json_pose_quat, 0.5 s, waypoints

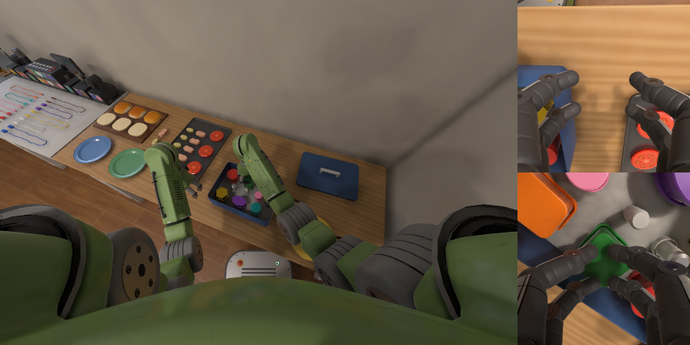R 480 45 88, 1 0 -100, -38 92 0, 8, tips 19 -13 145, 18 12 145, -18 11 145, -18 -12 145. L 404 302 126, 0 0 -100, 40 92 0, 48, tips 19 32 147, 18 -32 147, -18 -32 147, -18 32 146. Base. Head 0 60. Camera 92 0 820, 50 0 -87, 0 -100 0
{"right": {"position": [0.480, 0.045, 0.088], "rotation": [0.006, -0.196, 0.981, -0.001], "gripper": 0.008, "thumb": [0.019, -0.013, 0.145], "index": [0.018, 0.012, 0.145], "middle": [-0.018, 0.011, 0.145], "ring": [-0.018, -0.012, 0.145]}, "left": {"position": [0.404, 0.302, 0.126], "rotation": [0.001, 0.204, 0.979, 0.000], "gripper": 0.048, "thumb": [0.019, 0.032, 0.147], "index": [0.018, -0.032, 0.147], "middle": [-0.018, -0.032, 0.147], "ring": [-0.018, 0.032, 0.146]}, "base": [0.000, 0.000, 0.000], "head": [0.001, 1.052]}

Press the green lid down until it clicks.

{"right": {"position": [0.478, 0.043, 0.070], "rotation": [0.006, -0.198, 0.980, 0.000], "gripper": 0.023, "thumb": [0.018, -0.020, 0.148], "index": [0.018, 0.021, 0.148], "middle": [-0.018, 0.021, 0.148], "ring": [-0.018, -0.021, 0.148]}, "left": {"position": [0.406, 0.303, 0.125], "rotation": [-0.001, 0.203, 0.979, -0.004], "thumb": [0.019, 0.031, 0.146], "index": [0.018, -0.032, 0.146], "ring": [-0.018, 0.032, 0.147]}}
